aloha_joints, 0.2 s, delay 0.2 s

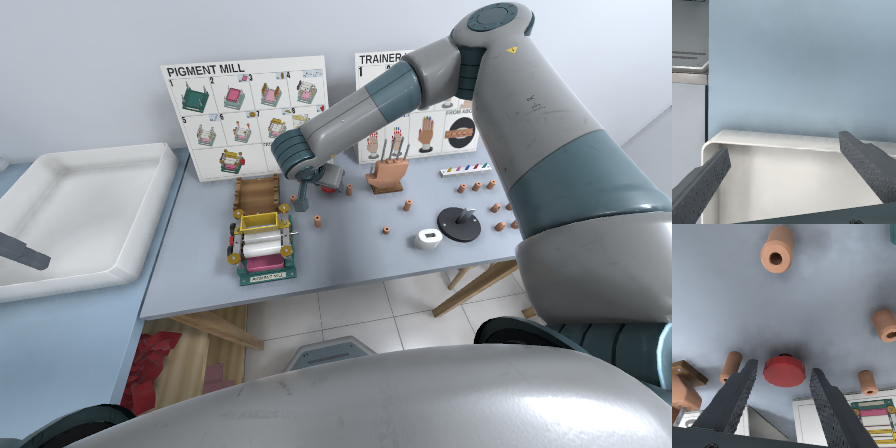R joints 101 15 -112 117 -115 93 -44, 593 -80 28, 49 -30 -82, 52 85 0, 62. L joints 109 93 -90 124 -79 106 -136, 373 526 146, 0 -1 -100, -20 98 -1, 128. Torso joints 605. Camera 125 -11 500, 56 -11 -82, -19 -98 0
[1.906, 1.621, -1.563, 2.156, -1.387, 1.857, -2.373, 1.00, 1.760, 0.255, -1.959, 2.044, -2.006, 1.616, -0.760, 0.48, 0.605]

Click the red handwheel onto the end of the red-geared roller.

[1.906, 1.621, -1.563, 2.156, -1.387, 1.857, -2.373, 1.00, 1.754, 0.253, -1.963, 2.041, -2.007, 1.613, -0.762, 0.07, 0.605]
